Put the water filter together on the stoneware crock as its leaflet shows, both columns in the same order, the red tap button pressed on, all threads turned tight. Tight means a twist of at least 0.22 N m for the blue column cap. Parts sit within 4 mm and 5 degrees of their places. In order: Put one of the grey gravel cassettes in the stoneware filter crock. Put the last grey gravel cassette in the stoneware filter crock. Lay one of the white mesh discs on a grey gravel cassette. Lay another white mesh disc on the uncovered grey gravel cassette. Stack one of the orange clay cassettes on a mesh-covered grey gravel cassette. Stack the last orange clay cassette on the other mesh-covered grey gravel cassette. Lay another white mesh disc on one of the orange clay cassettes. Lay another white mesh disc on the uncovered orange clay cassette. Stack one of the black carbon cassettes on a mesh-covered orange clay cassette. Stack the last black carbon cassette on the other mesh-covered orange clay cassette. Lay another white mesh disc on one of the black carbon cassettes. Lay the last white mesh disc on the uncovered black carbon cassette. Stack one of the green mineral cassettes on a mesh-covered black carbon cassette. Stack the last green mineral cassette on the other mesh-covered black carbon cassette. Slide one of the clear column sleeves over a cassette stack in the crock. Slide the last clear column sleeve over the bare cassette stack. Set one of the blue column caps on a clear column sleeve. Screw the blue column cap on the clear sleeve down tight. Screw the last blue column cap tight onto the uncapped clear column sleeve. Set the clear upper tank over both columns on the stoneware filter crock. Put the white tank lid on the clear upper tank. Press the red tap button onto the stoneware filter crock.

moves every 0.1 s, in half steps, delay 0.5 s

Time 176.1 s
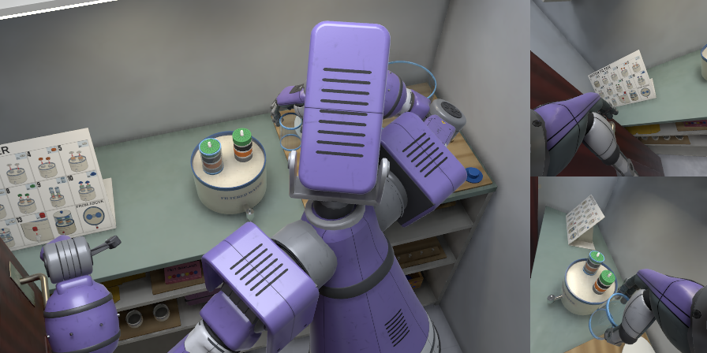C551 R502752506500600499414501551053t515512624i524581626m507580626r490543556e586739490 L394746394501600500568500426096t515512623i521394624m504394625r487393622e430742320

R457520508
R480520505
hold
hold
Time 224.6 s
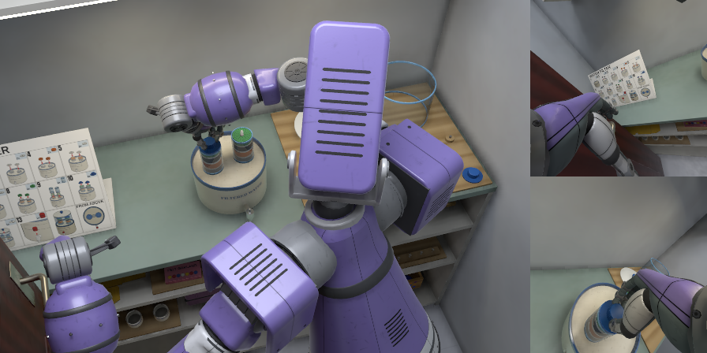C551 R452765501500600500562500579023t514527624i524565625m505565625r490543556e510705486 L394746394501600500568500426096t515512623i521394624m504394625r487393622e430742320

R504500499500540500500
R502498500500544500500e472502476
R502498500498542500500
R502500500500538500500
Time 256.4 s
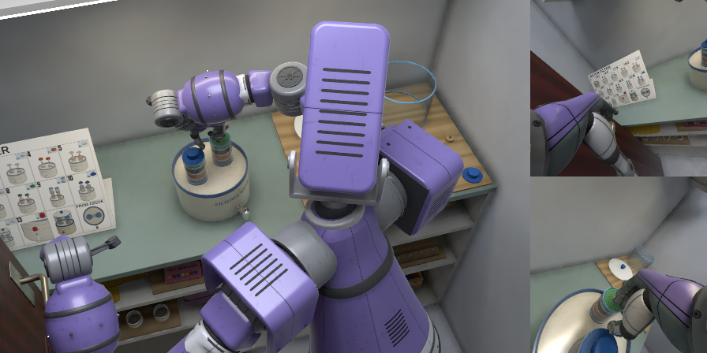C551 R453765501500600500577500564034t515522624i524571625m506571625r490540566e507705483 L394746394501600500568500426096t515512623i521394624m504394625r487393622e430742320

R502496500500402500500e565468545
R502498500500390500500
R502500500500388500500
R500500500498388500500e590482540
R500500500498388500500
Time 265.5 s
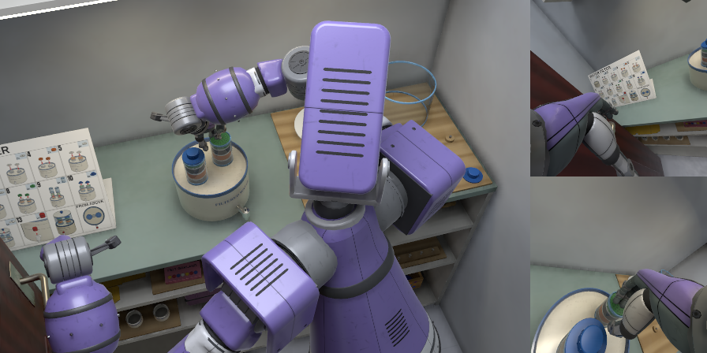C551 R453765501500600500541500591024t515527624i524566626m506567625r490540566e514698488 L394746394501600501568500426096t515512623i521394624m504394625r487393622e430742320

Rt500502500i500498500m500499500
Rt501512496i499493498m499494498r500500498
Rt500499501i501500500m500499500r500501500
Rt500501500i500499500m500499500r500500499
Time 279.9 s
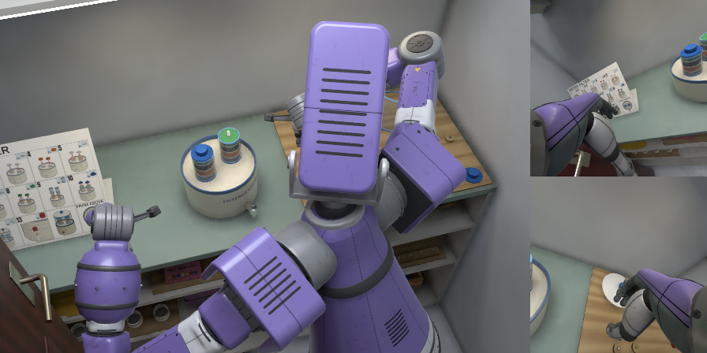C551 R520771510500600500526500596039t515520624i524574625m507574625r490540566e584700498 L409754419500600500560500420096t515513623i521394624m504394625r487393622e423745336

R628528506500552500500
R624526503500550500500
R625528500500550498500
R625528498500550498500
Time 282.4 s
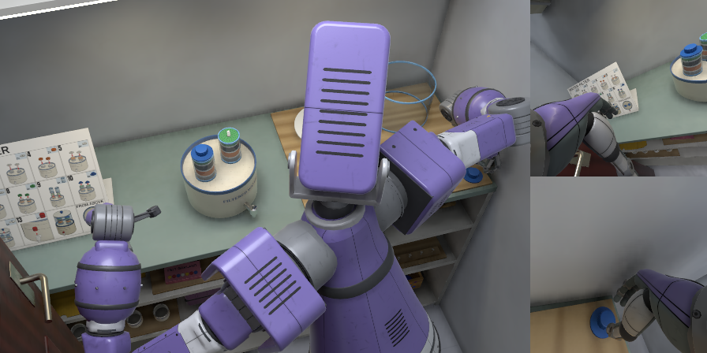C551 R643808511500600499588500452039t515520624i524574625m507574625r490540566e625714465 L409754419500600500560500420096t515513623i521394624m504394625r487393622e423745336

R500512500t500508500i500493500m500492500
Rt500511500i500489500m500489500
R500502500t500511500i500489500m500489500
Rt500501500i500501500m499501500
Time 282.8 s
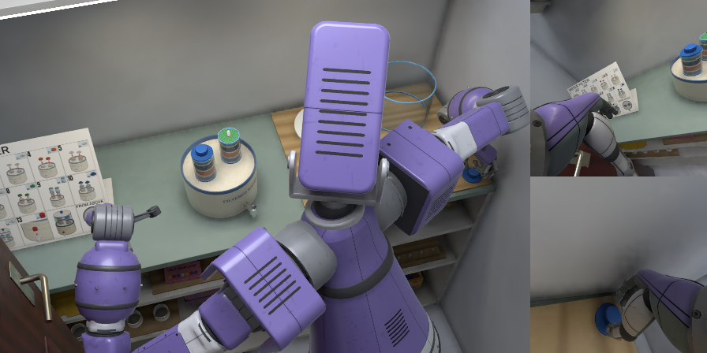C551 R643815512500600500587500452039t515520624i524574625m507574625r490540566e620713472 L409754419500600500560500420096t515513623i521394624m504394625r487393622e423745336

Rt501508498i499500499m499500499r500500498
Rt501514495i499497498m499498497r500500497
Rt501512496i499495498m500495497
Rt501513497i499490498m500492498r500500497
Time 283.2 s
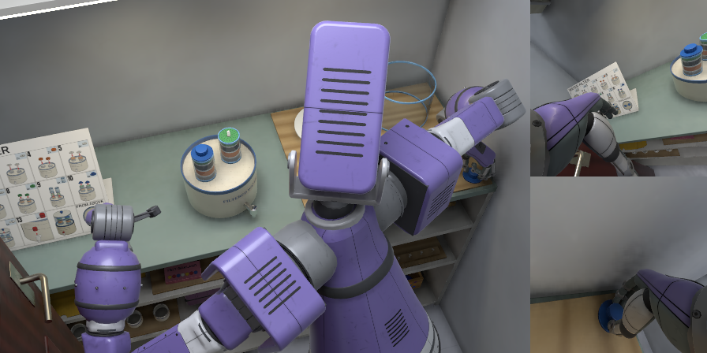C551 R643816512500600500587500452026t515526625i524567626m507566626r490540566e619712474 L409754419500600500560500420096t515513623i521394624m504394625r487393622e423745336

R500490500t501512497r500500497
R500476500
R484462500500490502500i499493498m500494498r500500497e524484470 Le500502500
R458448504500474502500e527472462
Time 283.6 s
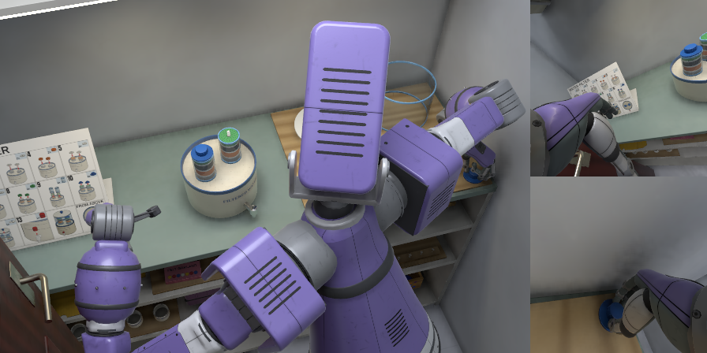C551 R643816512500600500588500452025t515528624i524569625m506568624r490540563e618712474 L409754419500600500560500420096t515513623i521394624m504394625r487393622e423745336

R431444510500454500500e525478464
R403450516500436500500r500501498e520484469
R389460518500428500500e510490484
R381462517500422500500e505494491
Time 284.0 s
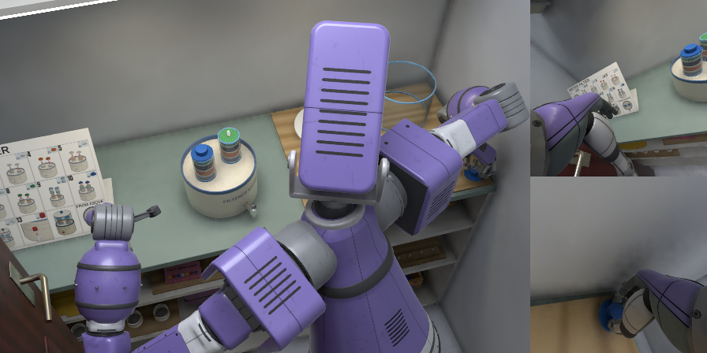C551 R641812512500600500589500454024t515527624i524567625m506566625r490540560e622711470 L409754419500600500560500420096t515513623i521394624m504394625r487393622e423745336

R383464517500422500500r500501499
R385462514500424500500
R383460515500424502500
R383462515500424502500r500501499
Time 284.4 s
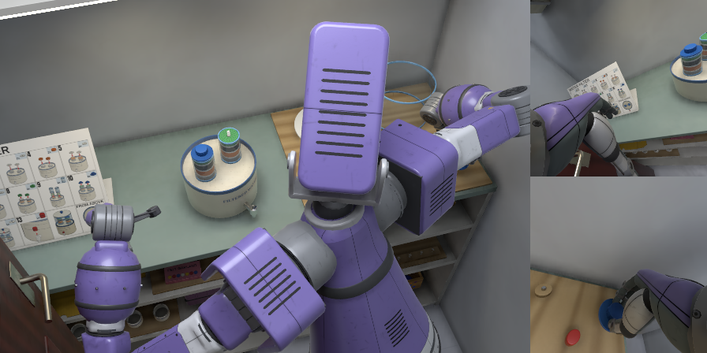C551 R622801515500600500600500496024t515527624i524567625m506566625r490541557e626707464 L409754419500600500560500420096t515513623i521394624m504394625r487393622e423745336

R381462513500422502500
R382462511498422500500
R384462506498424500500
R383462504500424502500
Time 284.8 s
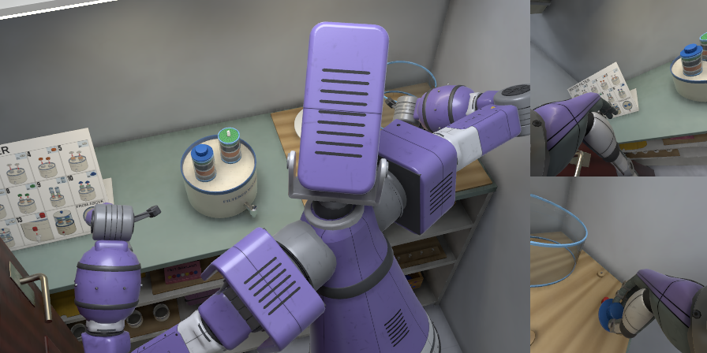C551 R597792518500600500586500551024t515527624i524567625m506566625r490542556e626706464 L409754419500600500560500420096t515513623i521394624m504394625r487393622e423745336

R383460502500422502500
R383460500500422502500
R385462498500424502500
R386462496500426502500
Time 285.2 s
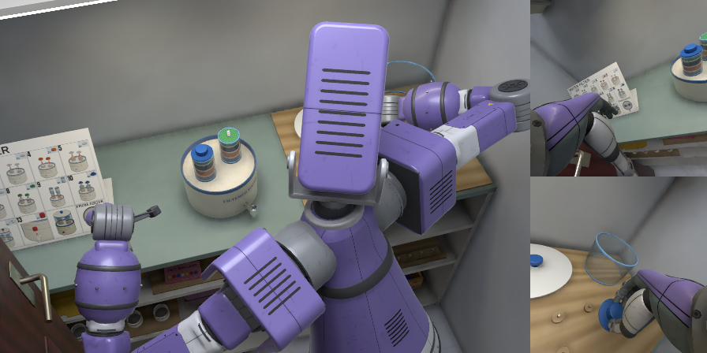C551 R572784520501600500544500590024t515527624i524567625m506566625r490543556e623705468 L409754419500600500560500420096t515513623i521394624m504394625r487393622e423745336

R386462494498424502500
R386462492498424500500
R385460490500424502500
R383460488500424502500e441500553
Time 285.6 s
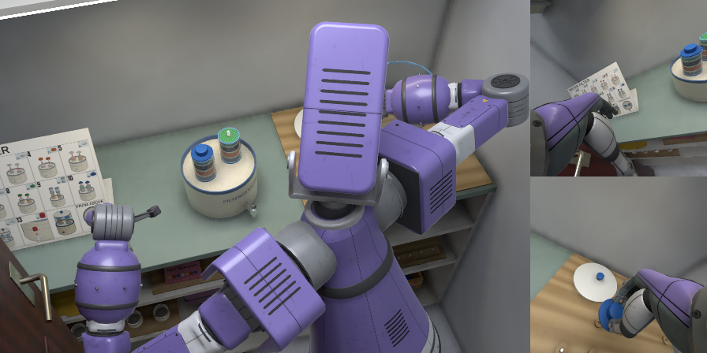C551 R546775520501600500487500599024t515527624i524567625m506566625r490543556e619706474 L409754419500600500560500420096t515513623i521394624m504394625r487393622e423745336

R385462486498424500500e427496555
R387460486500424500500e417494554
R384464482498424502500
R385460484500424502500
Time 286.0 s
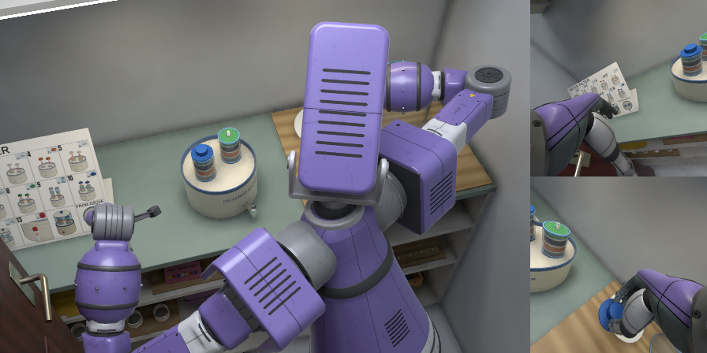C551 R521767519500600500435500576024t515527624i524567625m506566625r490543556e610708483 L409754419500600500560500420096t515513623i521394624m504394625r487393622e423745336

R391468483500424502500
R393480483500422500500
R405498487500428500500
R418514491500434502500
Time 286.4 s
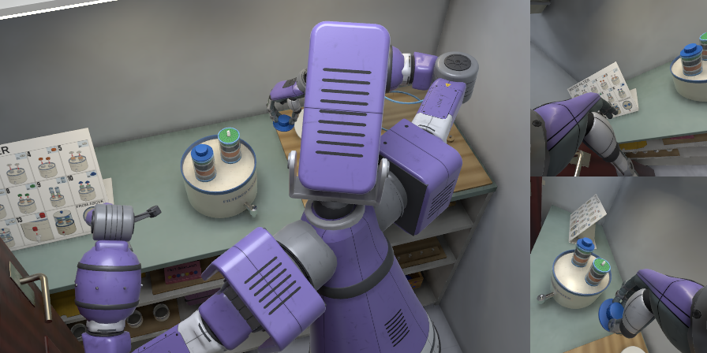C551 R496758515501600499404501529024t515527624i524567625m506566625r490543556e592707495 L409754419500600500560500420096t515513623i521394624m504394625r487393622e423745336

R443526494500448502500
R467526497502466502500
R486520500502482502500
Re490498499
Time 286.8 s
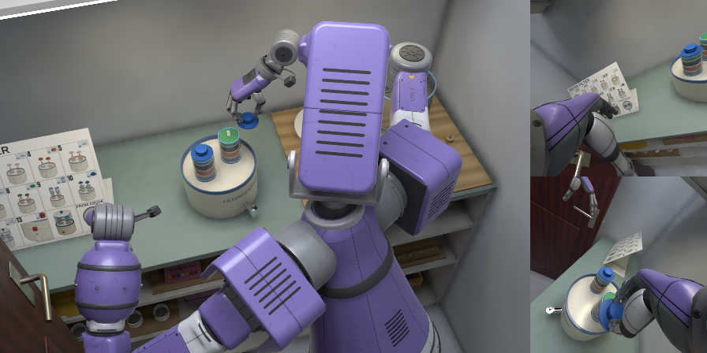C551 R473754512501600499404501474024t515527624i524567625m506566625r490543556e567709502 L409754419500600500560500420096t515513623i521394624m504394625r487393622e423745336

R500502500500498500500
hold
hold
R500506502506500499500
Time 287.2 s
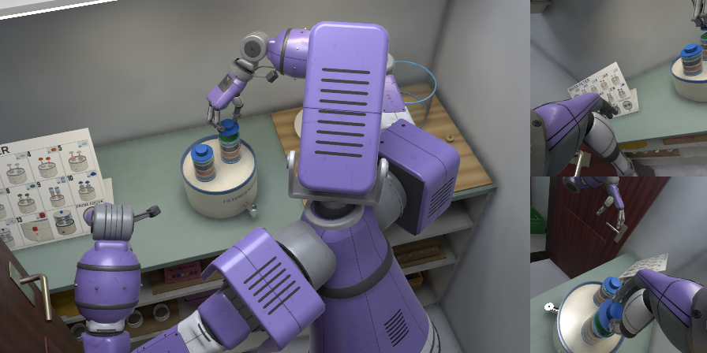C551 R465759511500600500415500448024t515527624i524567625m506566625r490543556e553713502 L408754419500600500560500420096t515513623i521394624m504394625r487393622e423745336

R500514502510500501500
R500518500
R500520500502500500500
R500518500
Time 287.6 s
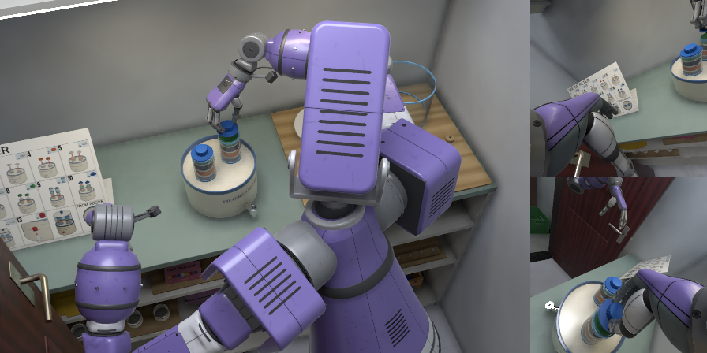C551 R465759511500600500415500447024t515527624i524567625m506566625r490543556e552712502 L409754419500600500560500420096t515513623i521394624m504394625r487393622e424745336

R500516500500502500500
R500510500500510500500
R500504500500524500500
R500502500500546500500
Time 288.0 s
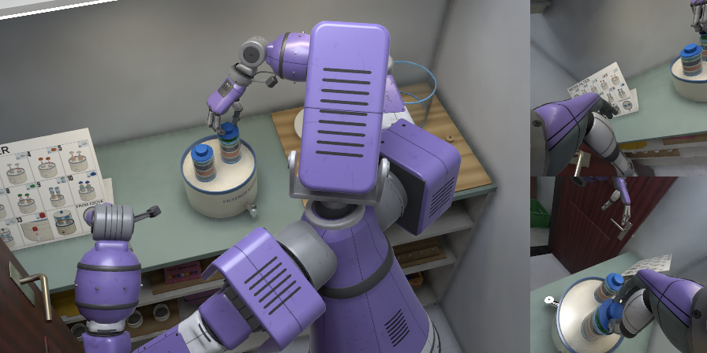C551 R465763511500600504415502447024t515527624i524567625m506566625r490543556e553713502 L409754419500600500560500420096t515513623i521394624m504394625r487393622e423745336

R500504500502566500500e537478503
R500504500502578500500
R500504500500582500500
R500504500500586500500
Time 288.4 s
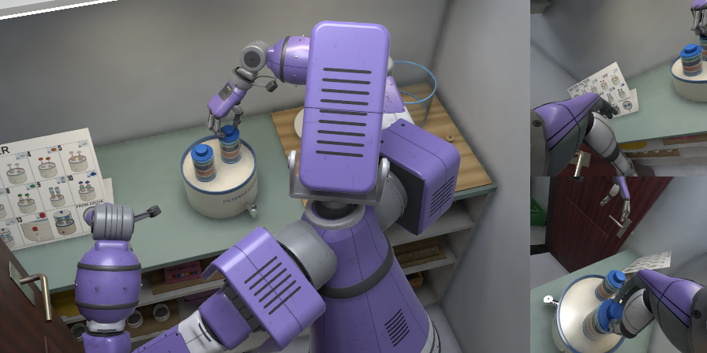C551 R465765511501600504411502454024t514527624i524566625m506566625r490543556e555714502 L409754419500600500560500420096t515513623i521394624m504394625r487393622e424745336

R500504500500590500500
R500504500500592500500
R500504500500598500500
R500504500502606500500
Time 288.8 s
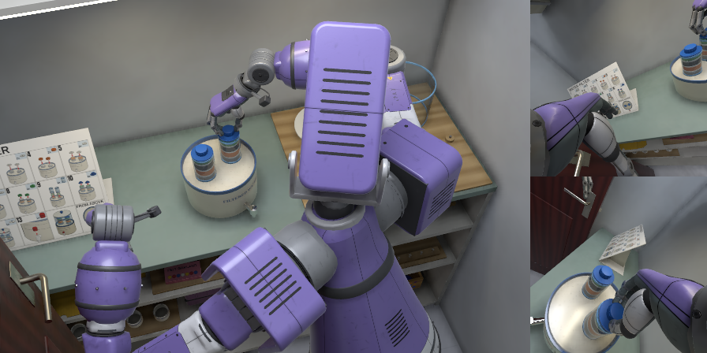C551 R465765511503600504400503506024t514527624i524566624m506566625r490543556e561709502 L409754419500600500560500420096t515513623i521394624m504394625r487393622e423745336

R500504500502608500500
R500502500502610498500t503515496i498494499e409506487
R500502500500608498500
R500504500500608498500e408504475
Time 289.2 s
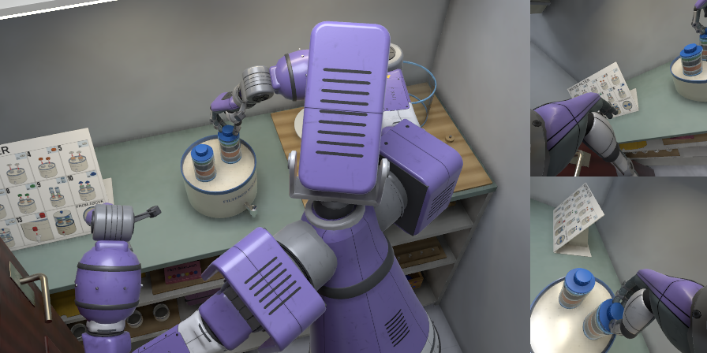C551 R465765511504600500427503568024t514527624i524566624m506566625r490543556e556709502 L409754419500600500560500420096t515513623i521394624m504394625r487393622e423745336

R500504500500610498500e406480467
R500504500501604496500e412460464
R502504500499592496500e424456462
R502504500500578498500t504514497e439464466
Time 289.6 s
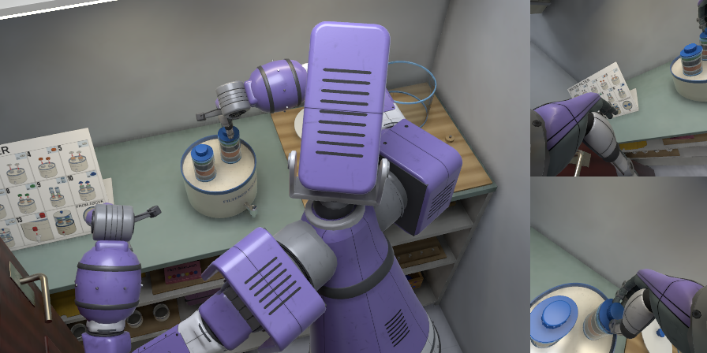C551 R465765511503600497497503600024t514527624i523566625m506566625r490543556e539710500 L409754419500600500560500420096t515513623i521394624m504394625r487393622e423745336

R500502500500554498500e456476472
R500502500500532498500
R500502500500514500500e489496493
hold
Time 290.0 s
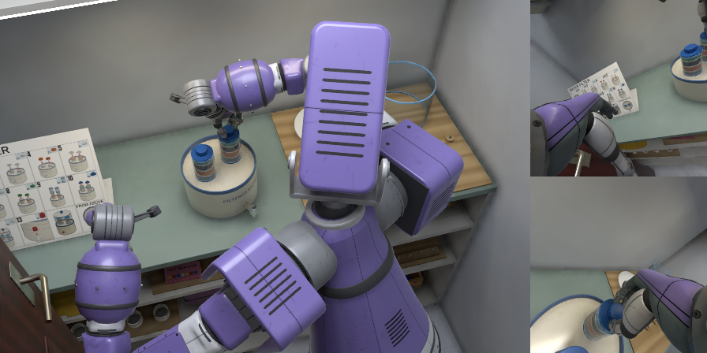C551 R465765511501600495567503574024t514527624i523567625m506566625r490543556e521704493 L409754419500600500560500420096t515513623i521394624m504394625r487393622e423745336

hold
Rm500495499
Rt501506498i500497499m500498499
Rt500499500i501500500m500500499
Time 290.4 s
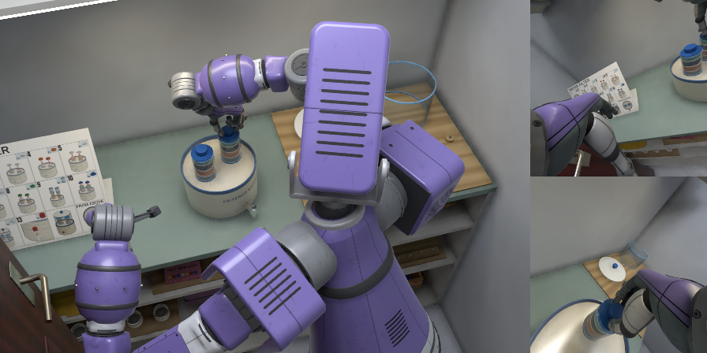C551 R465765511500600496585502553024t515527624i523567625m506566625r490543556e515700489 L409754419500600500560500420096t515513623i521394624m504394625r487393622e423745336

Ri500501500m500501500
Rt500498500i500502500m500502500
Rt500498500i499503500m500502500
Rt500498500i500503500m500502500
Ri500504501
hold
R502500500500488500500t500496500i500507501m500504500r500499503
R502496502504466501500i500509501r500498506
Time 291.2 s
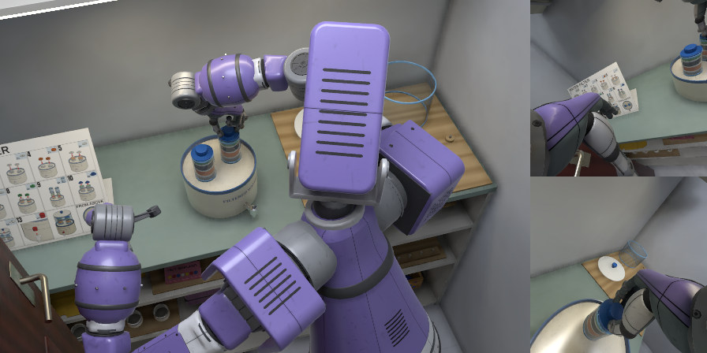C551 R465765511500600496585502553030t515524624i523569624m506569625r490543556e515700489 L409754419500600500560500420096t515513623i521394624m504394625r487393622e423745336

R500494502506440501500i500509501r500497507
R500492502504414501500i500503500r500499506e554464525
R500496500502400502500i500497500m500501500r500500504e571464528
R500498500500396502500r500500503
R500500500500396500500
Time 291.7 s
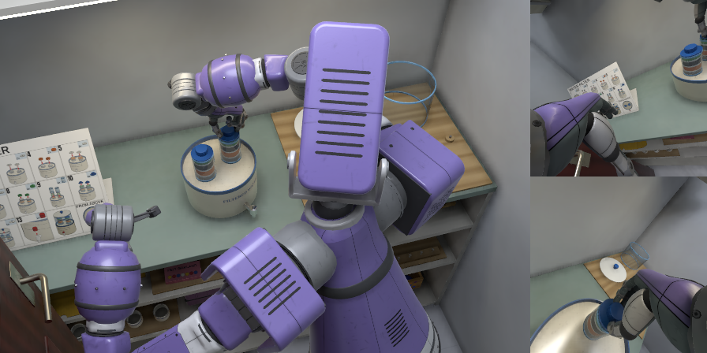C551 R465765511500600497578502563037t515521624i523574625m506572625r490542558e517699490 L408754419500600500560500420096t515513623i521394624m504394625r487393622e423745336

R500500500500396500500e590488526
R500500500498396500500
R500500500498396500500e589502516
R500498502498400502500
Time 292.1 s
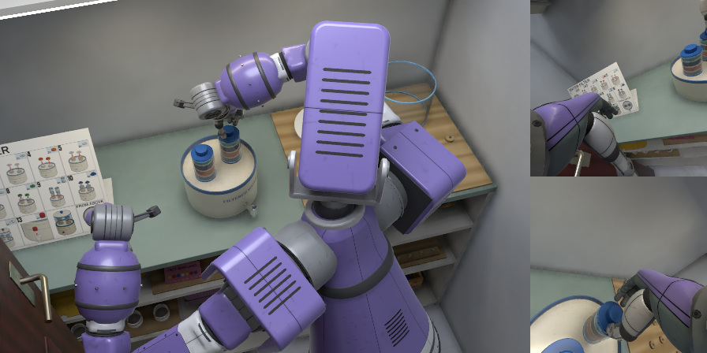C551 R465764511500600500519500598040t515520624i523575626m506574625r490540565e531693496 L409754419500600500560500420096t515513623i521394624m504394625r487393622e424745336

R500500502498410502500e557502504
R500500502498416502500t500503500i501497500m500497500e534492499
R500498502498424502500m500499500
R499498504498434502500t501508499i500495499m500497499r500501498
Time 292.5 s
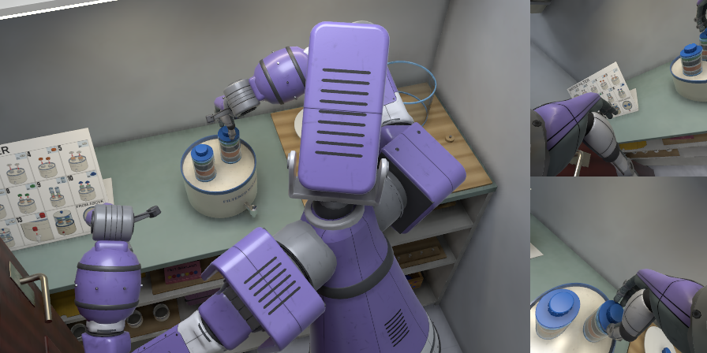C551 R465764511501600500443501582039t515520624i523574626m506574625r490540566e550692501 L409754419500600500560500420096t515513623i521394624m504394625r487393622e423745336

R499500504498436500500t500501500i500498500m500499500r500500501e509550509
R499500504500430500500i500501500r500500501e501570510
R500502502500426500500e489574506
R500502502500426502500i500501500
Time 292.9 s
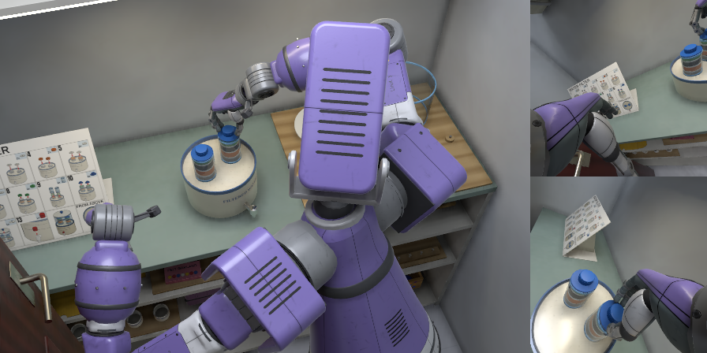C551 R465764510501600500405501532036t515522624i524572626m506572625r490540566e559691501 L409754419500600500560500420096t515513623i521394624m504394625r487393622e424745336

R500506500498436500500
R498506498500450500500t500503500i500496500m500497500
R498504498500472500500t500504500i500495500m500496500
R500502500t500504500i500495500m500496500
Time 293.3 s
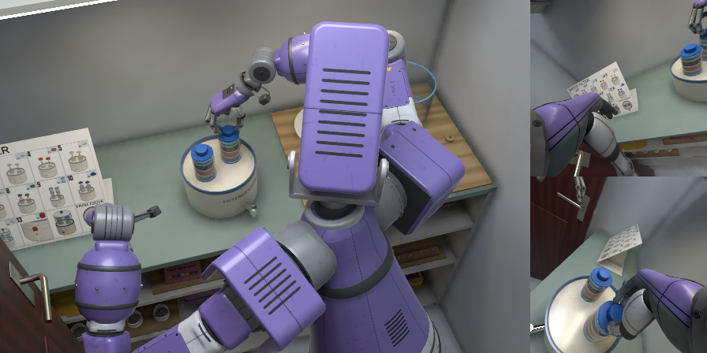C551 R465763511501600500402501481033t515523624i524571625m506571625r490540566e559704503 L409753419500600500560500420096t515513623i521394624m504394625r487393622e423745336

Rt500499500i500496500m500496500
Rt500503500i500499500m500499500r500500499
Rt500508498i499497499m500498499r500500498
Rt501513497i499496498m500497498r500500497
